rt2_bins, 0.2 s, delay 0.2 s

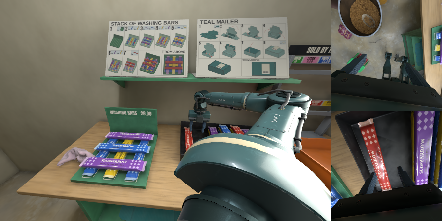R 243 -629 112, 1 -1 -100, -89 -46 -1, 59. L 423 228 361, 0 0 -100, 0 -100 0, 110. Base. Head -55 26. Camera 82 -75 507, 52 -74 -44, -82 -57 0

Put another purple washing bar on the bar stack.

0 100 114 127 128 128 127 119 128 128 128 128 128 128 0 128 128 128 128 128
